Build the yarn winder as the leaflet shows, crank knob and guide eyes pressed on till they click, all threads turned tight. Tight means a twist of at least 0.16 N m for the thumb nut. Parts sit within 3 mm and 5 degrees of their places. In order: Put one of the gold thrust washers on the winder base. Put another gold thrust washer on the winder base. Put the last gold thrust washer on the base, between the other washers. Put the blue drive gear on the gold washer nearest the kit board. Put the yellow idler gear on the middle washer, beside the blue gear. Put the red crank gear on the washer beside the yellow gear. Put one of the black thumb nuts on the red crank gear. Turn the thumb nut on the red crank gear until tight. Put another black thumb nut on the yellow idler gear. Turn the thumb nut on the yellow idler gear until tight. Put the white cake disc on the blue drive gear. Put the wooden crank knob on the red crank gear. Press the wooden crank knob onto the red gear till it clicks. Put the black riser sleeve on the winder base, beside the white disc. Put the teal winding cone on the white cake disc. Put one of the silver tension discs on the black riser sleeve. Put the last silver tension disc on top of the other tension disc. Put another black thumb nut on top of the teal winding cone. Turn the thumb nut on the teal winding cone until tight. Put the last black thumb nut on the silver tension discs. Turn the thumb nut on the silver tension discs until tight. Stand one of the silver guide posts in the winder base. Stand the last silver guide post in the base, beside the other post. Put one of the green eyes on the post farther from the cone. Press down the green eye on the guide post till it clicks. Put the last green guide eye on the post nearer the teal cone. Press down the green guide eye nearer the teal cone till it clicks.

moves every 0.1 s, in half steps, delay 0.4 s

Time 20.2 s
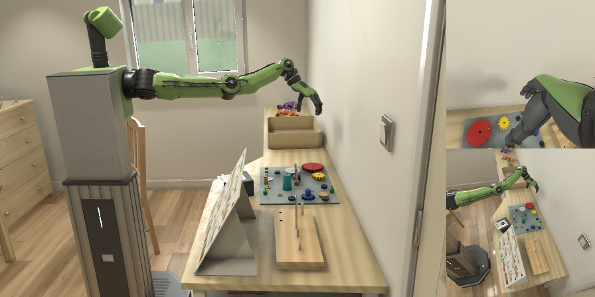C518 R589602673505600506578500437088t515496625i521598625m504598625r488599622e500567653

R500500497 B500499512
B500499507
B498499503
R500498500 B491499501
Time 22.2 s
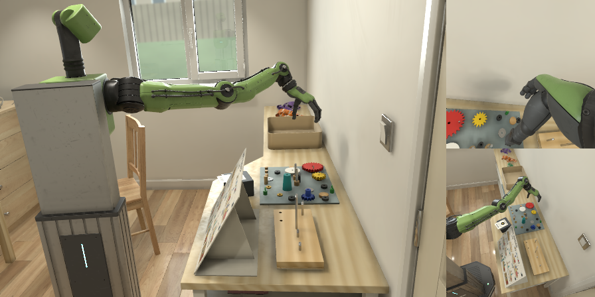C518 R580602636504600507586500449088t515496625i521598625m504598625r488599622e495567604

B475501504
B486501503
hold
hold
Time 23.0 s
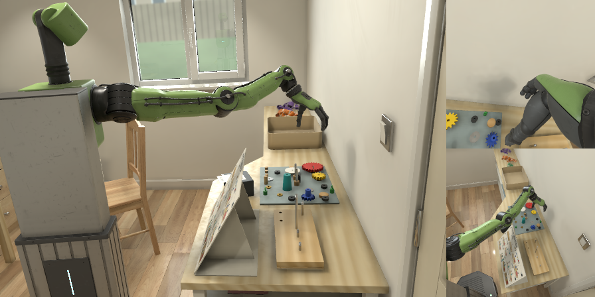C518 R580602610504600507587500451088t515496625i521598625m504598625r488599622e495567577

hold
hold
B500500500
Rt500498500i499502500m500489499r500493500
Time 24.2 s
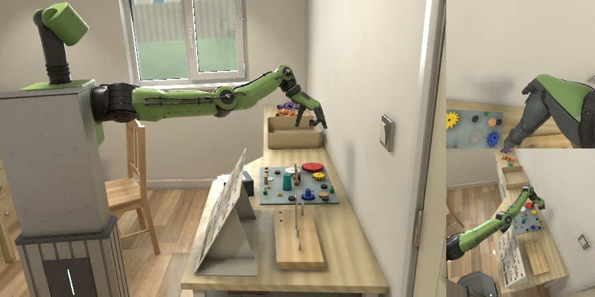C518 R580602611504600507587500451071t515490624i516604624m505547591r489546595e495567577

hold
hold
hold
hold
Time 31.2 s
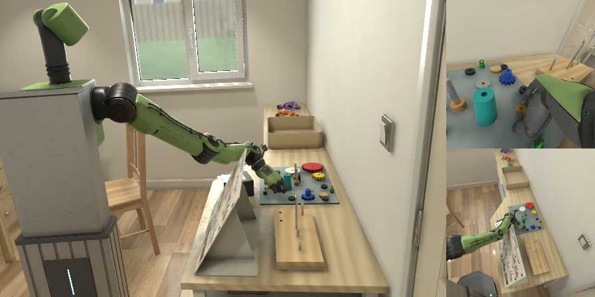C518 R549676618532593520554500416008t518530607i518562609m506544564r490541557e477608574

R502426547501464486500
R504430540500466484500i501493497
R505434537502466483500i501494497
R505438532500466482500
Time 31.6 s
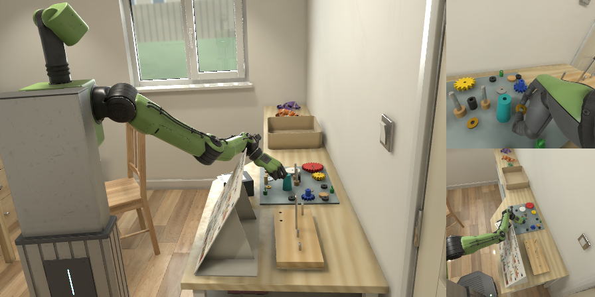C518 R549662628533590527570495429009t518530607i518562609m506545563r490542557e480607570

R506442529500466482500
R509446526500466482500
R510450525500466482500
R511452522500466482500
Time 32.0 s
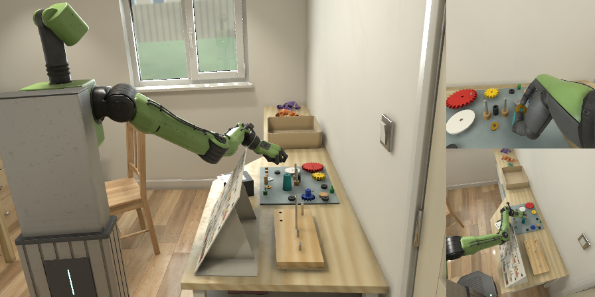C518 R551646637536586537586485451009t518530607i518562609m506545563r490542557e486603562

R509456521500466482500
R508462519499466483500
R507466518499466483500
R508472516497466484500
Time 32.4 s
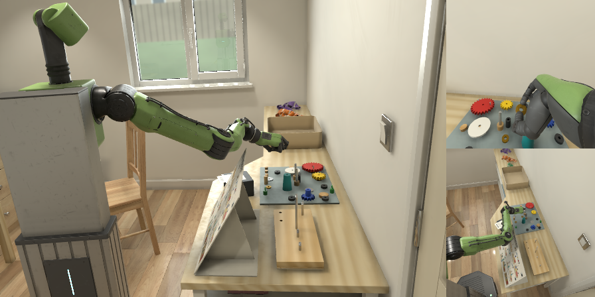C518 R552637642537582544592475470009t518530607i518562609m506545563r490542557e490599558

R509478514497464487500
R506488511496464488500
R505494509494464492500
R502502506492464494500
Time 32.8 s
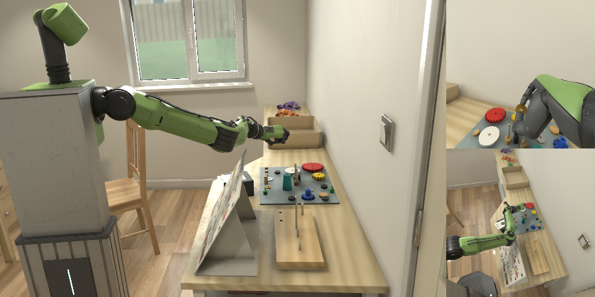C518 R554629646535577552593463492009t518530607i518562609m506545563r490542557e495591552

R500506503492464496500
R499510498490464498500
R497510497490462498500
R495512494489462499500
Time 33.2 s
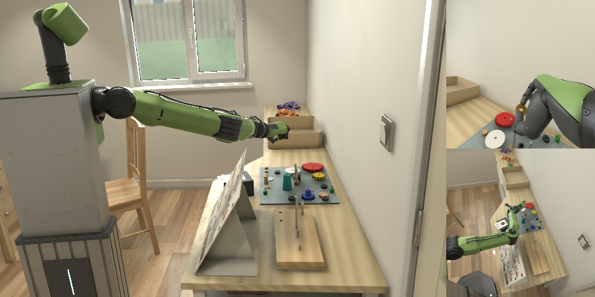C518 R555627649527577558588456517009t518530607i518562609m506545563r490542557e499582549

R491512489490464500500
R490512485488464502500
R489510480488464502500
R487508477487464503500
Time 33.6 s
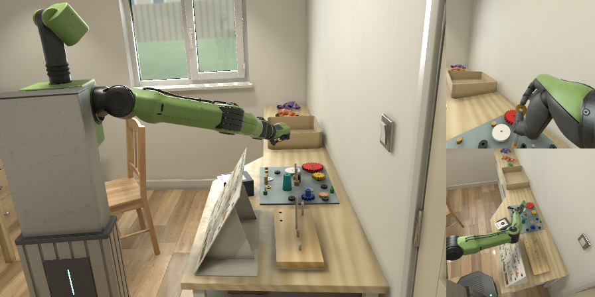C518 R554629649513581557579457543009t518530607i518562609m506545563r490542557e501575548

R483508473487464503500
R480508470486464501500
R479506468487464503500
R477504465487464503500
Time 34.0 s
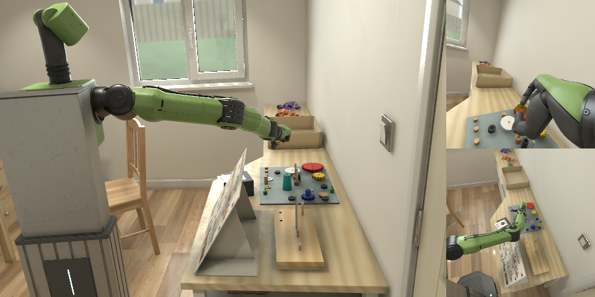C518 R552631645499585552566462565009t518530607i518562609m506545563r490542557e502571548

R475502463487464503500
R474500462487464503500
R474498459485464504500
R472498456485464504500
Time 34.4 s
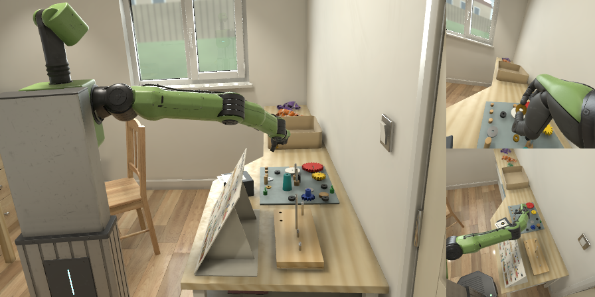C518 R547633639485590542548470582009t518530607i518562609m506545563r490542557e502566549

R472498456485464504500
R472496453485464504500t499505497i501493497r500501499
R472494453485464504500i501492496
R471492452487464506500i501493497m500501499
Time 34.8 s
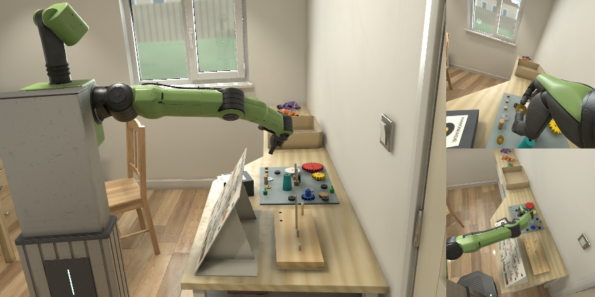C518 R542634630474593528526479594009t518530607i518562609m506545563r490542557e503563550

R470492450487464506500i502492496
R472492450487464506500t500506496i502491495
R474492452487466506500t500507496i502490495
R477492456488470504500t501508495i502489494
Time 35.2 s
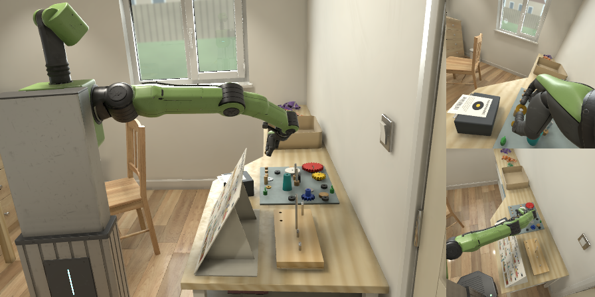C518 R535633618466594509498490599009t517530607i518562609m506545563r490543556e503560553

R481492464491474505500t500505497i501492496
R487494477493484504500t500503498i501494497
hold
Rm500499501
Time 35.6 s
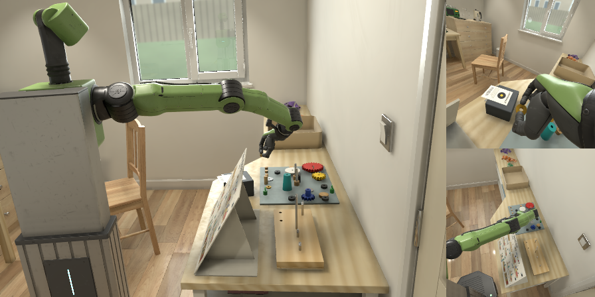C518 R531632609463593494477497597009t517530607i518562609m506546563r490543556e502558555

hold
hold
hold
R498500501
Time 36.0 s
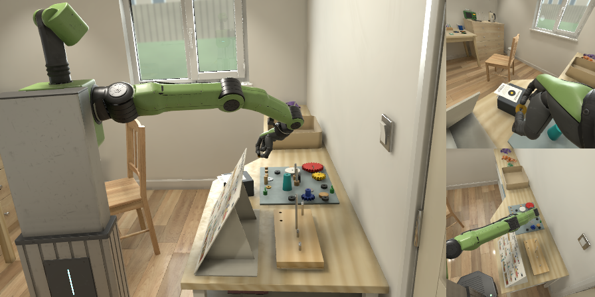C518 R529631605462591487468501595009t517530607i519562609m506546563r490543556e502557557

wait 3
B497500495
B488500481
R499500496 B476501462
R501500489 B466502446
R502498485 B462502441
B465502447
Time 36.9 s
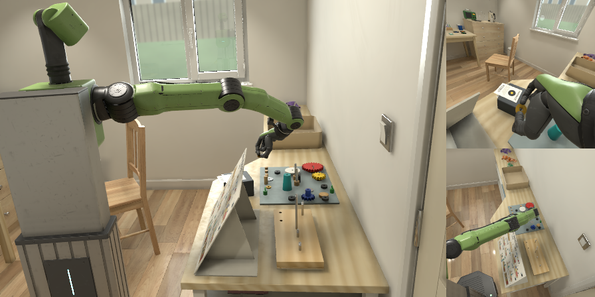C518 R529631605462591487468501595009t517530607i519562609m506545563r490543556e502557556

B473501461
R496500510500500500500 B487500479
R498500512 B503500487
B521500476
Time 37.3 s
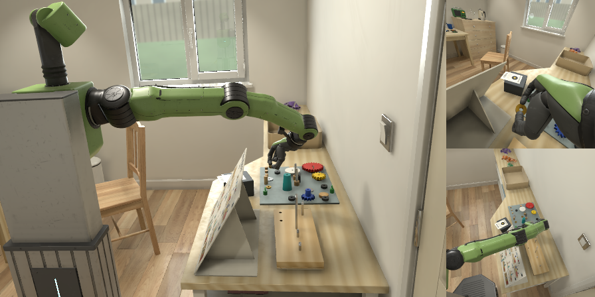C518 R538631571460591492481501598009t517530607i519562609m506545563r490543556e505557527

B536499457
B544498443
B544498442
B536498453
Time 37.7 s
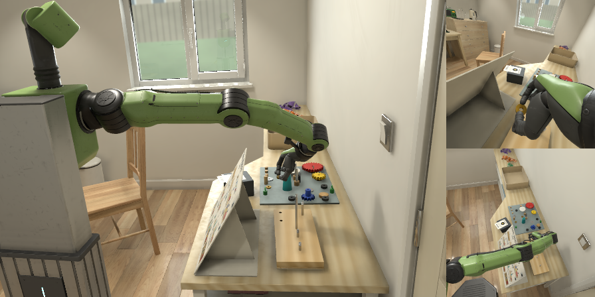C518 R542631551460591496490500600009t517530607i519562609m506545563r490543556e506557510

B523499471
hold
R496496498
hold
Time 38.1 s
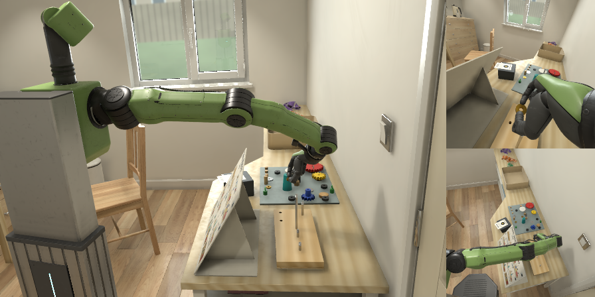C518 R550631544459591501503500600009t517530607i519562609m506545563r490543556e509557508

hold
hold
hold
hold
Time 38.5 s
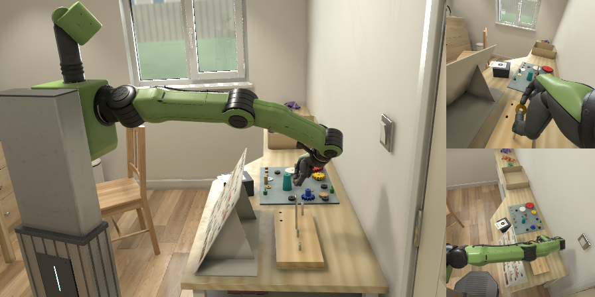C518 R553631541459591503508500600009t517530607i519562609m506545563r490543556e510557507

hold
R505508494500510500500
R514518491500522500500
R518526491500528500500
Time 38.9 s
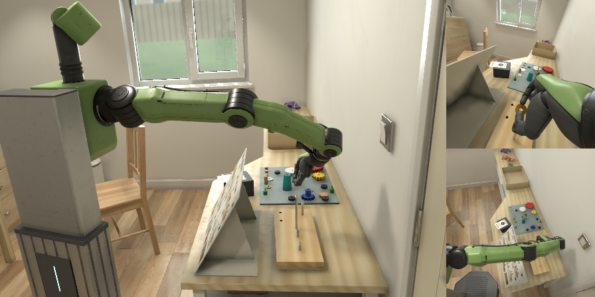C518 R553631541460591503508500600009t517530607i519562609m506545563r490543556e510557507

R515528492500528500500
R512530495500526500500
R509528496501520498500
R505516498499512497500
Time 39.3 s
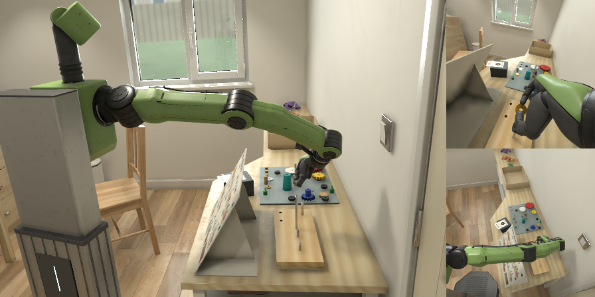C518 R555633540460591507518500598009t517530607i519562609m506545563r490543556e509559504

R503506499
hold
hold
hold
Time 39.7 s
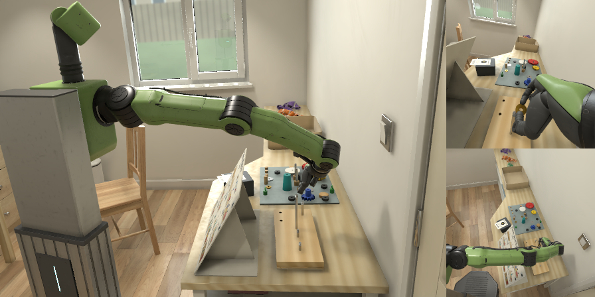C518 R557639539462591513533500594009t517530607i519562609m506545563r490543556e508561501

R496500503500496500500t501503498i500494497r500500501
R492502503500492500500
R487502502499490502500
R487502502499490502500
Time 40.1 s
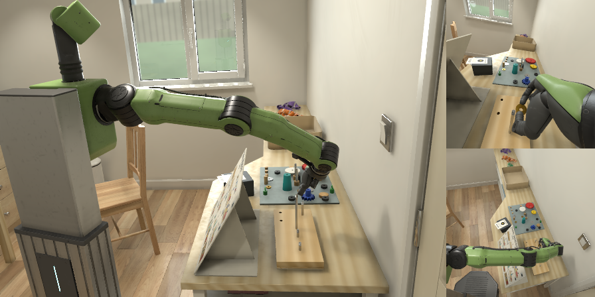C518 R557639539462592513534500594009t517530607i519562609m506545563r490543556e508561501

R487500502500490500500
R487502502500492500500
R490504502
R494508503
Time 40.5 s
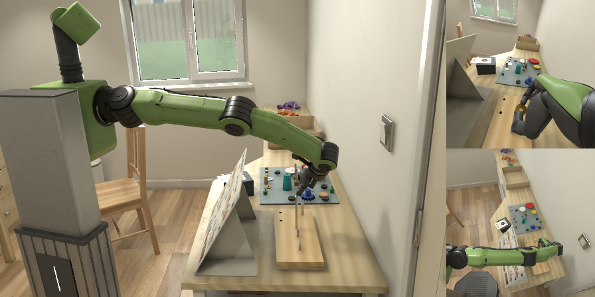C518 R556640540461592511529501596009t519530607i518562609m506545563r490543557e508561502

R497508501
R500506500498502499500
R500506500500504500500
R500504500500504500500
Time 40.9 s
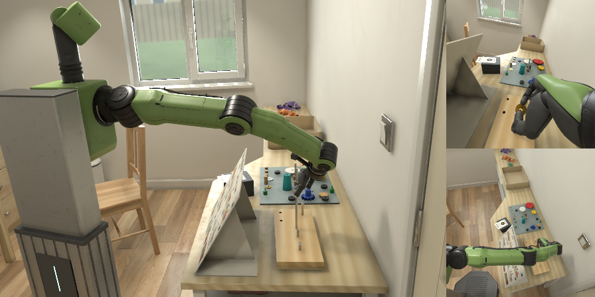C518 R553640540461592509525501597009t519530607i518562609m506545563r490543557e508561502

R500504500
R500504500500502500500
R497506501500504500500
R500506500500504500500
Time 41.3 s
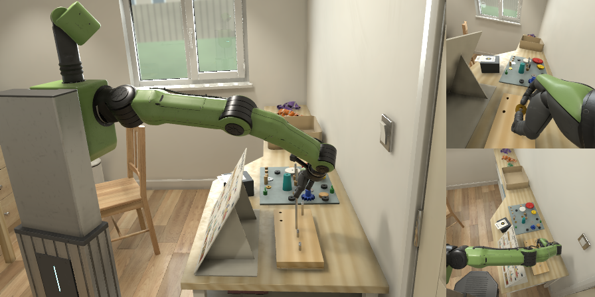C518 R553642540461592510527501596009t519530607i518562609m506545563r490543557e508561502

R500508500500504500500
R500508500500504500500
R499508502500504500500
R500506500500504500500
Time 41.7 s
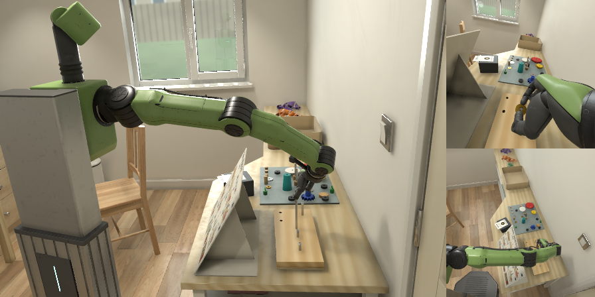C518 R553643540461592510529501596009t519530607i518562609m506545563r490543557e508562501

R500504500500504500500
R500504500t498503498
R500506500500504500500
R498508499500504500500
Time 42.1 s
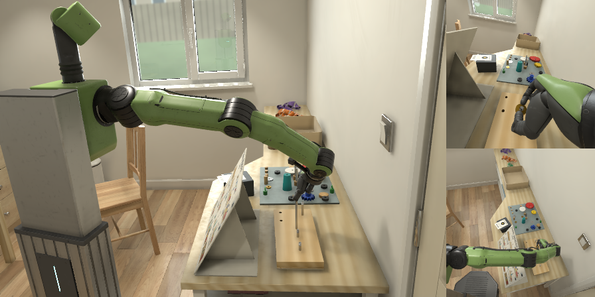C518 R553645540462592512532501595009t519530607i518562609m506545563r490543557e508562500

R498510499500506500500
R500512500500506500500
R500512500500508500500
R500512500500508500500
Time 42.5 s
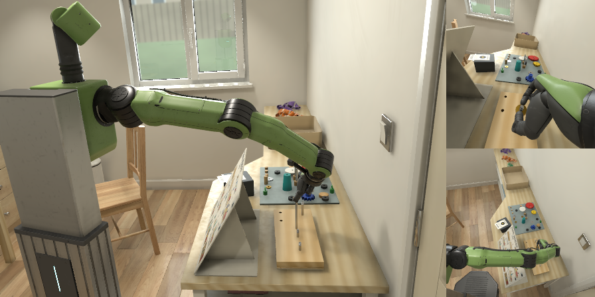C518 R553646540462592513534501594009t518530607i518562609m506545563r490543557e507563500

R500512500500508500500
R500512500500508500500
R500512500500506500500
R500510500500506500500
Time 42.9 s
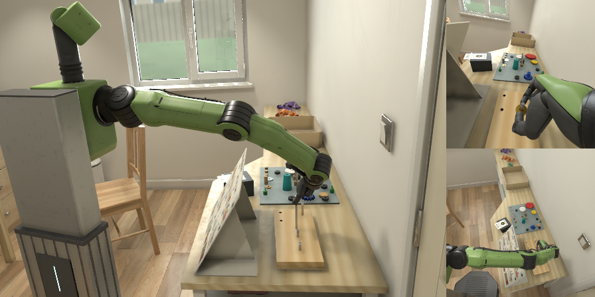C518 R553648540463592514539501592009t517530607i518562609m506545563r490543557e507564499

R500510500500506500500
R500512500500508500500
R500512500500508500500
R500512500500508500500
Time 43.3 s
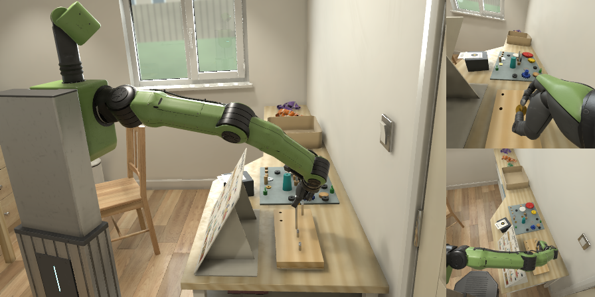C518 R553651540463592516543501590009t517530607i518562609m506545563r490543557e506565498

R500512500500508500500
R500512500500508500500
R500512500500508500500
R500512500500508500500
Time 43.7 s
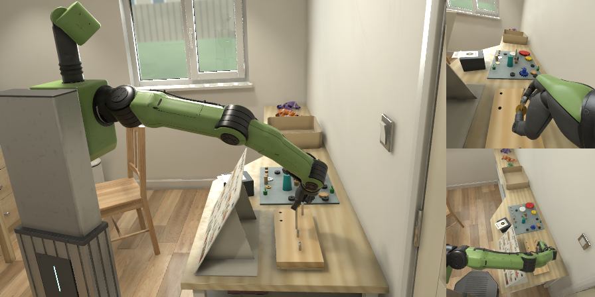C518 R553653540464592518549502587009t517530607i518562609m506545563r490543557e506566496

R500512500500508500500
R500512500500508500500
R500512500500508500500
R500510500500508500500
